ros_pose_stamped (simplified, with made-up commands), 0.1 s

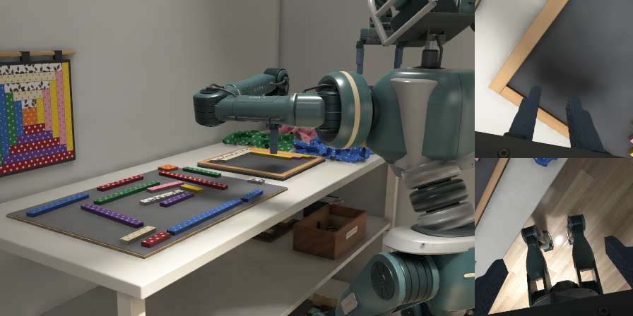R 349 -47 312, 0 0 -100, 0 -100 0, 110. L 410 250 76, -1 0 -100, 93 -37 -1, 30. Base. Camera -1129 782 419, 94 -26 -22, -26 -97 1
right_pose: {position: {x: 0.3494, y: -0.0469, z: 0.3118}, orientation: {x: -1.000, y: 0.000, z: 0.000, w: 0.001}}
right_gripper: {position: 0.1100}
left_pose: {position: {x: 0.4100, y: 0.2498, z: 0.0761}, orientation: {x: -0.827, y: -0.562, z: 0.003, w: 0.001}}
left_gripper: {position: 0.0297}
base: {forward: 0.0000, left: 0.0000, turn_left: 0.000}

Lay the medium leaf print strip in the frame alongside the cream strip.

right_pose: {position: {x: 0.3494, y: -0.0469, z: 0.3118}, orientation: {x: -1.000, y: 0.000, z: 0.000, w: 0.000}}
left_pose: {position: {x: 0.3789, y: 0.2968, z: 0.0762}, orientation: {x: -0.789, y: -0.615, z: 0.002, w: 0.004}}
